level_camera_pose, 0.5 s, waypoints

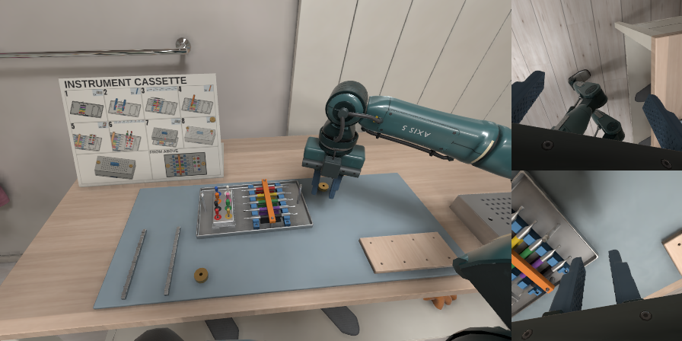R 154 382 380, 0 100 0, 95 0 -32, 28. L -487 329 8, -1 100 0, 30 0 95, 110. Base. Camera 1311, 0 65 76, 100 0 0
R538596345500600500595500468028 L378582252499600500530500595110 B500500500

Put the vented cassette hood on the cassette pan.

R576593343500600500575500434028
